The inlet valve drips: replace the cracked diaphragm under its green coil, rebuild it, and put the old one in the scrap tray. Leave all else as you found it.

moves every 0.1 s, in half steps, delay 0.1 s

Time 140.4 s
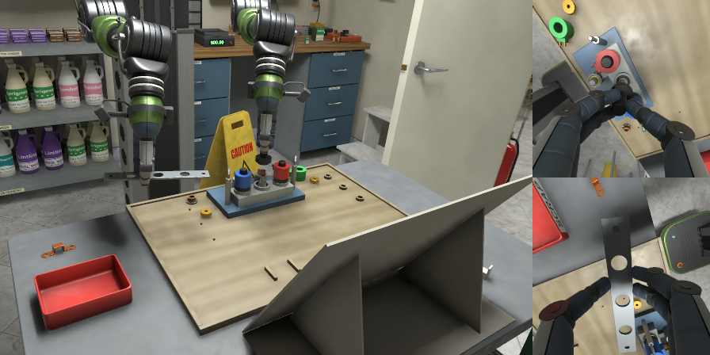C527 R451598435491600503474494596022t500480645i512519646m488519646e408545526 L507595469500600506496506400006t500513645i512491646m488488646e493540569

Lt500495498i500504498m500504498
hold
hold
hold
hold
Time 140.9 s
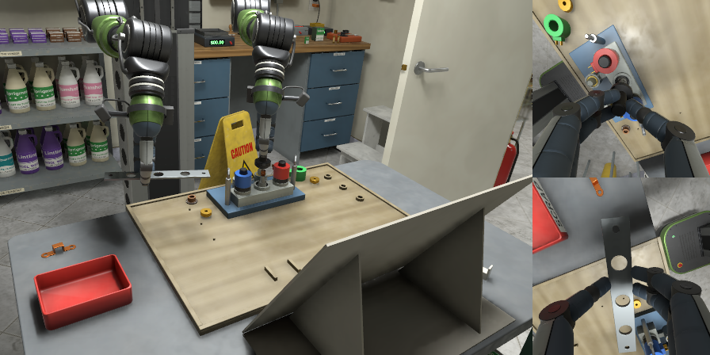C527 R451598435491600503474494596022t500480645i512519646m488519646e408545526 L507596469500600505496505400007t500513645i512490646m488488646e493540569

L502500504
L505502504501500502500
L505510504
L502516504
L499526503
L499530503
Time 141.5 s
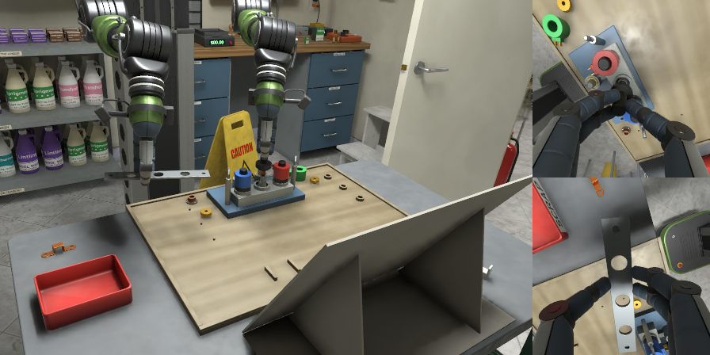C527 R451598435491600503474494596022t500480645i512519646m488519646e408545526 L508598469500600506496506400007t500513645i512490646m488488646e493540569

L499538503
L499540503
L499536503
L501526502
L501514502
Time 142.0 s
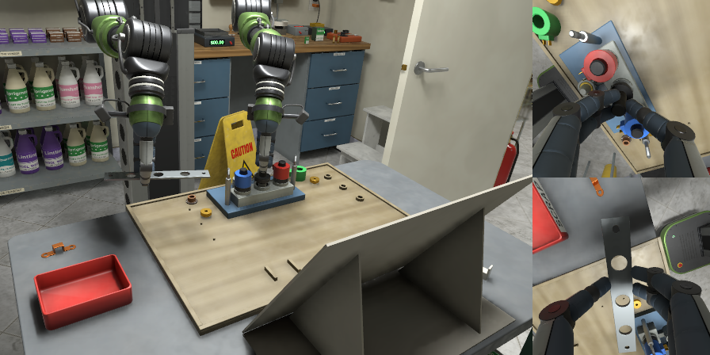C527 R451598435491600503474494596022t500480645i512519646m488519646e408545526 L508606469499600506496506400007t500513645i512490646m488488646e493540568

hold
L499500503
hold
hold
Lt500497499i500502499m500503499
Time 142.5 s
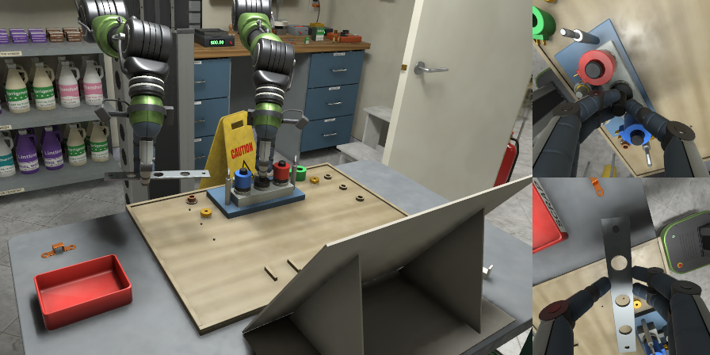C527 R451598435491600503474494596022t500480645i512519646m488519646e408545526 L508608469500600506496506400007t500513645i512490646m488488646e493540568

Lt500499500i500501500m500500501
Lt500502500i500499500m500498500
Lt500503500i500497500m500497500
Lt500504500i500496500m500496500
Lt500508500i500489500m500492500
Lt500516500i500482500m500484500
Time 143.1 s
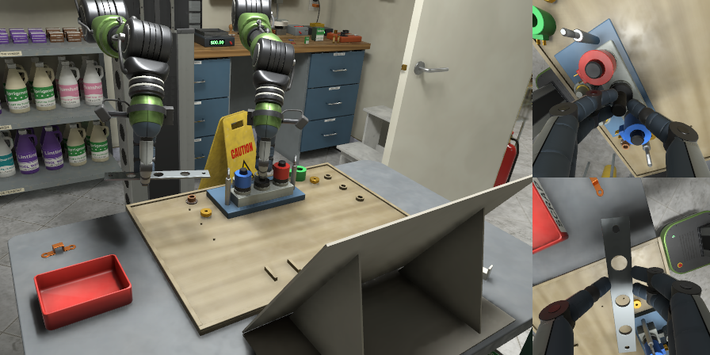C527 R451598435491600503474494596022t500480645i512519646m488519646e408545526 L508608469500600506496506400013t500516645i512487646m488485646e493540568

Lt500521500i500478500m500479500
Li500483500m500484500
Lt500509500
hold
hold
